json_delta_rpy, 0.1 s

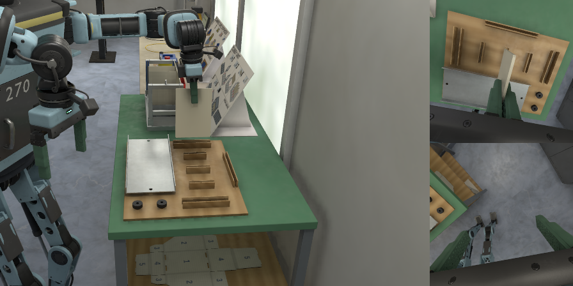R 425 -323 328, 0 0 -100, 0 -100 0, 110. L 495 247 267, 8 4 -100, 45 -90 1, 2. Base. Camera 930 -980 772, -25 86 -45, 95 31 5

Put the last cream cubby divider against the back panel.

{"left": {"position": {"x": -12.9, "y": 16.9, "z": 9.9}, "grip": 0.00}}
